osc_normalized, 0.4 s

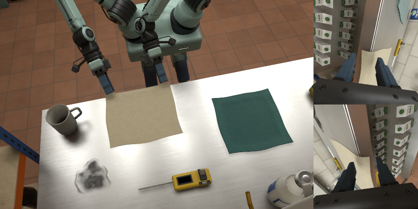R 298 -281 5, 76 23 -61, -63 -1 -78, 48. L 297 -65 4, 81 14 -57, 58 0 82, 48. Camera 894 -147 820, -51 4 -86, 19 98 -7

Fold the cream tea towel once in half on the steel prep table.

[0.077, 0.009, 0.094, 0.008, -0.075, 0.009, -0.02, 0.076, 0.005, 0.099, 0.001, -0.107, 0.003, -0.02]
